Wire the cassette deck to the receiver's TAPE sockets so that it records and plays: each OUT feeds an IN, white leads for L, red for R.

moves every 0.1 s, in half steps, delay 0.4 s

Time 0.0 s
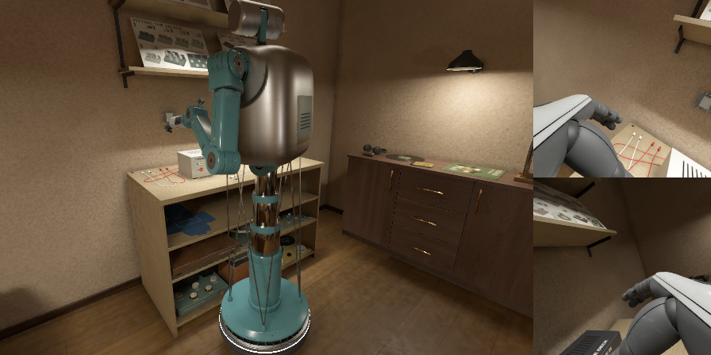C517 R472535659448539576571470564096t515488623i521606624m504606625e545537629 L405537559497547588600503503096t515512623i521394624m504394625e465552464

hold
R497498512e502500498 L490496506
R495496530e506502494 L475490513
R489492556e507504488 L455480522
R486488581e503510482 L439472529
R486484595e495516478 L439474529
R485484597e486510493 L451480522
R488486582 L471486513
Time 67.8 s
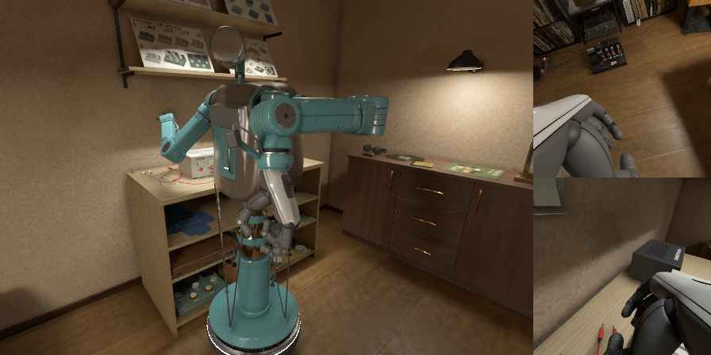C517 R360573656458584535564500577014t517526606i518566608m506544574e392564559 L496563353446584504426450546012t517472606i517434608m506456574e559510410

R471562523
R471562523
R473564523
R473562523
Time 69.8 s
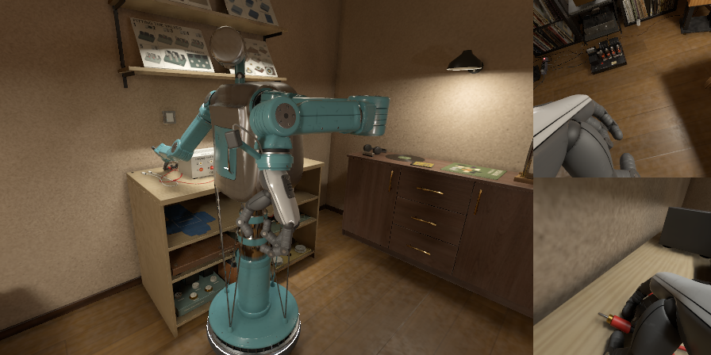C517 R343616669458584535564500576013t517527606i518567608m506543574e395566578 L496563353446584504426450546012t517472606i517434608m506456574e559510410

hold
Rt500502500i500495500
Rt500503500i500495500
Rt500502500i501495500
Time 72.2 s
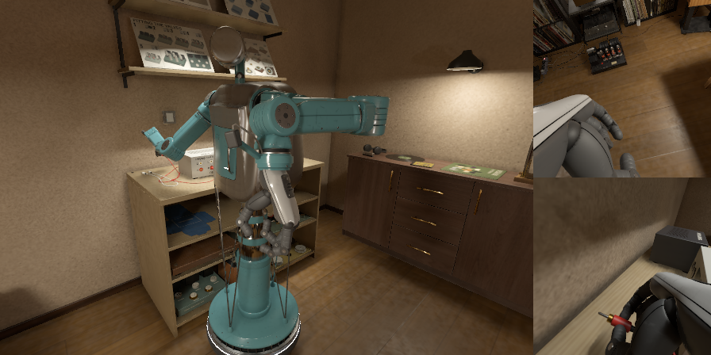C517 R338588653458584535564500577001t518535605i519557607m506545563e389562563 L496563353446584504426450546012t517472606i517434608m506456574e559510410

R510446456t502515493i503485492
R505464472
R503484486
Rt501511495i502489494
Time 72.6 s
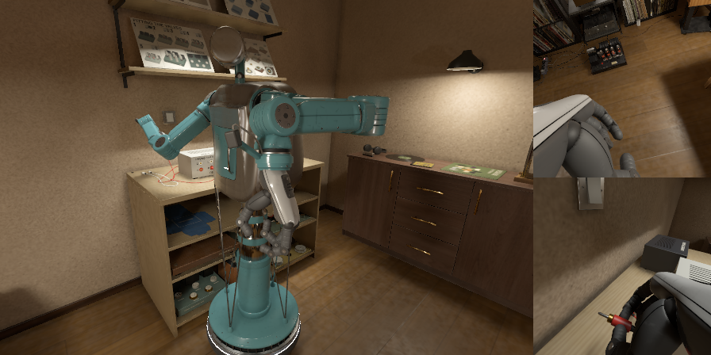C517 R339569637458584535564500577001t518535605i519556607m506545563e387556548 L496563353446584504426450546012t517472606i517434608m506456574e559510410

Rt501506497i502492496m500501499
Ri501493496
hold
Rt501506497m500500501
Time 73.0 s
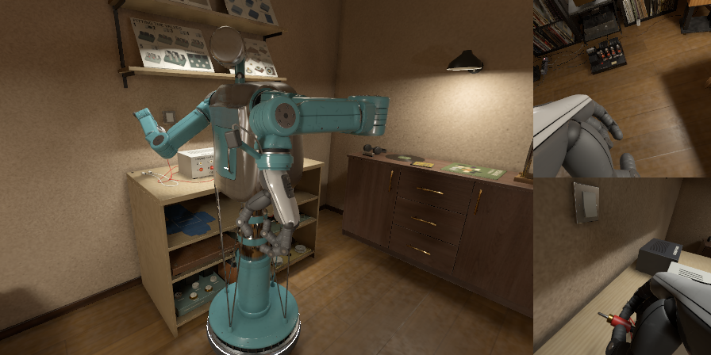C517 R340564633458584535564500577000t518535606i519556608m506545563e387554545 L496563353446584504426450546012t517472606i517434608m506456574e559510410

hold
hold
B500501500
B498507500
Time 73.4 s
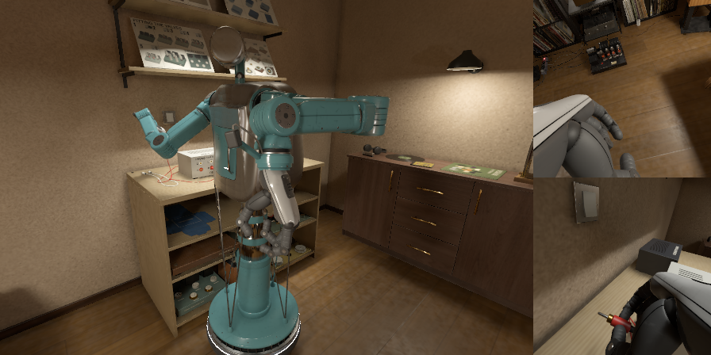C517 R340565633458584535564500576002t518535606i518557608m506546562e387554545 L496563353446584504426450546012t517472606i517434608m506456574e559510410

B495517500
B491528500
B488539500
B486548500
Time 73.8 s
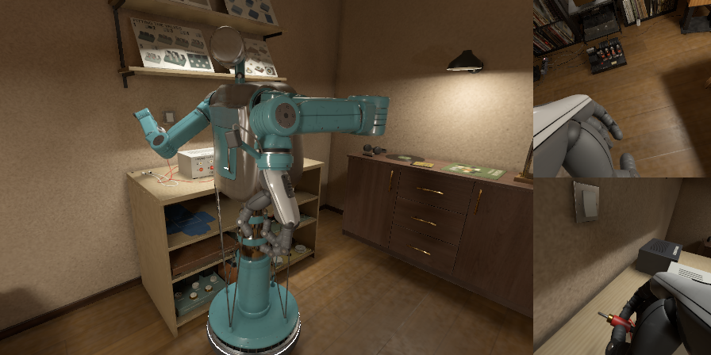C517 R340565633458584535564500576002t518534606i518557608m506545563e388554544 L496563353446584504426451546012t517472606i517434608m506456574e560510409

B485554499
B484558499
B482560500
B482560500
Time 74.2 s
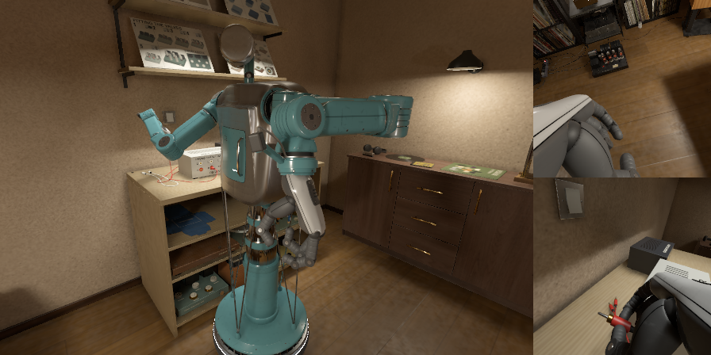C517 R354565621458584535564500576002t518534606i518557608m506545563e401554533 L510563341446584504426451546012t517472606i517434608m506456574e573510398

B483557500
B485553500
B487546500
B489538500
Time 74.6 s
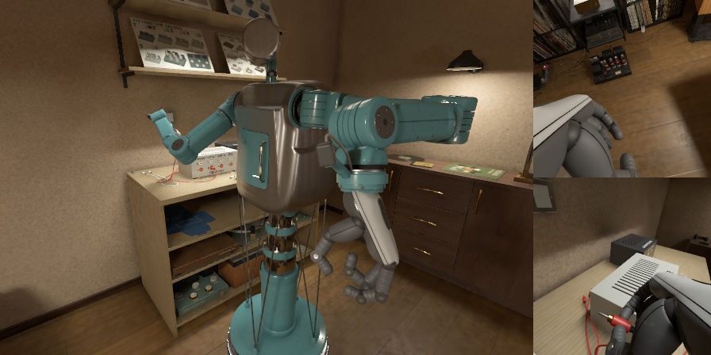C517 R372565605458584535565500576002t518534606i518557608m506545563e416554519 L528563325446584504426450546012t517472606i517434608m506456574e588510384

B491528500
B495518500
hold
hold
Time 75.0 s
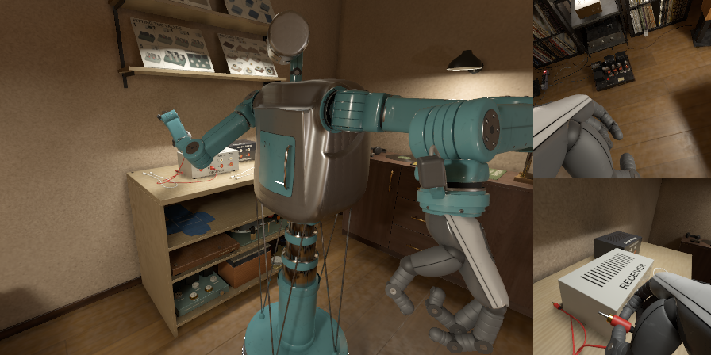C517 R392564588458584535565500576002t518534606i518557608m506545563e438554500 L547563308446584505426450546012t517472606i517434608m506456574e610510364

hold
hold
hold
hold
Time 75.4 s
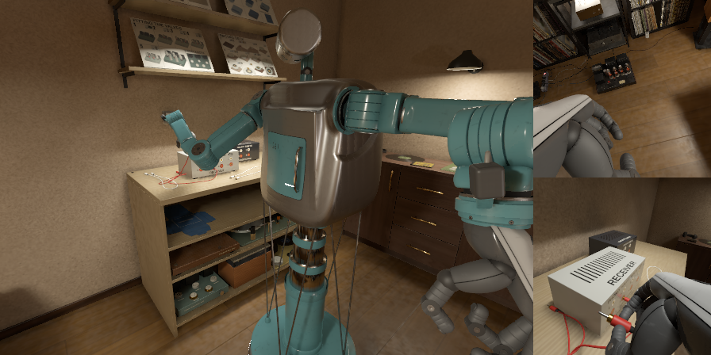C517 R395564585458584535565500576002t518534606i518557608m506545563e442554496 L551563305446584505426450546012t517472606i517434608m506456574e614510361

hold
hold
hold
hold
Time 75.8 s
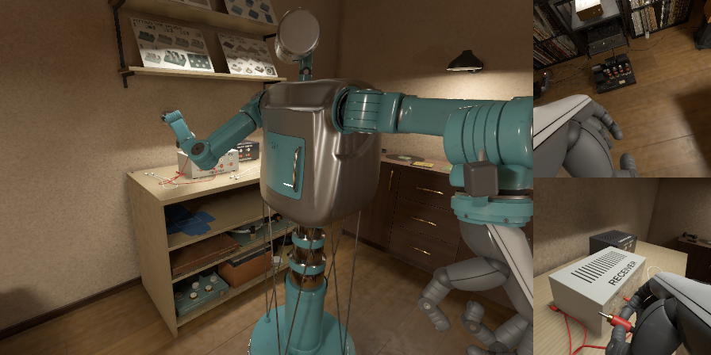C517 R395565585458584535565500576002t518534606i518557608m506545563e441554497 L550563305446584504426450546012t517472606i517434608m506456574e614510361

Rt500506498i502492495
hold
hold
hold
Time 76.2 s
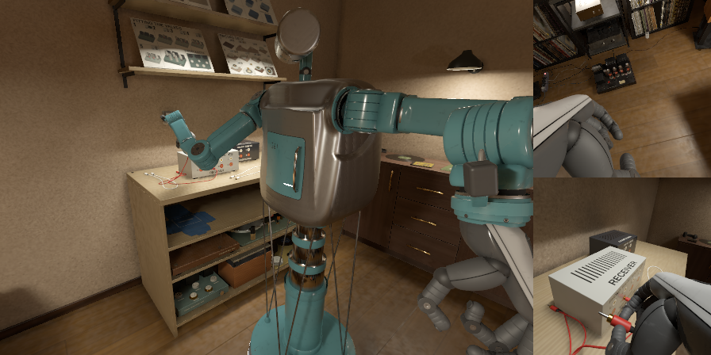C517 R395565585458584535565500576002t518534606i518557608m506545563e442554497 L550563305446584504426450546012t517472606i517434608m506456574e614510361

hold
hold
hold
hold
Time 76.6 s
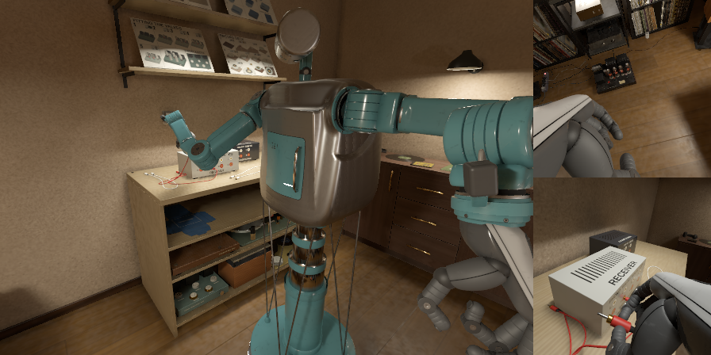C517 R395565585458584535565500576002t517534606i519556608m506545563e442554497 L550563305446584504426450546012t517472606i517434608m506456574e614510361

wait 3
B503506500
B509518500
B515530500
B519540500
B522548500
